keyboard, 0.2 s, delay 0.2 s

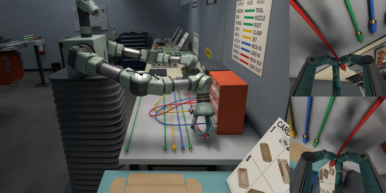R 245 515 845, 0 90 -44, 100 -1 -2, 4, tips 0 -15 133, 5 4 130, -5 8 130. L 307 514 1554, 6 90 44, -99 -1 16, 4, tips 0 14 133, 6 -4 131, -5 -8 131. Camera 553, -2 35 94, 100 5 0

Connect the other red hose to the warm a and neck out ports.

R> a41 r3 w4 x4 thumb 0 2 -1 index -2 -1 -2 middle 2 -1 -2 L> a41 r3 w3 x2 thumb 0 -3 -3 index -4 2 -4 middle 4 2 -4
